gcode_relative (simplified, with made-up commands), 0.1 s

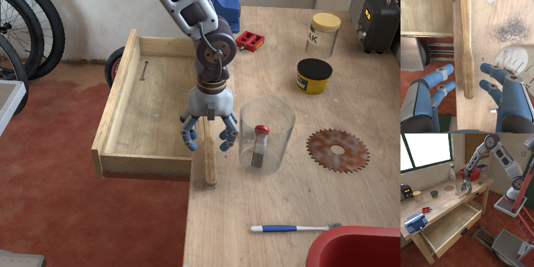R 742 118 231, 1 1 -100, 100 6 1, 49, tips 18 -33 147, 18 32 147, -18 32 147, -18 -33 146. Camera 739 -575 890, -2 73 -68, 100 5 3

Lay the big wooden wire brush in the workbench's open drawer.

G91 G1 X0.3 Y1.0 Z-6.9 A0.0 B0.0 C0.3 S27.9
M100 (thumb) 0.0 7.6 -1.0
M100 (index) 0.0 -10.6 -3.0
M100 (middle) 0.0 -11.4 -3.0
M100 (ring) 0.0 11.4 -2.0
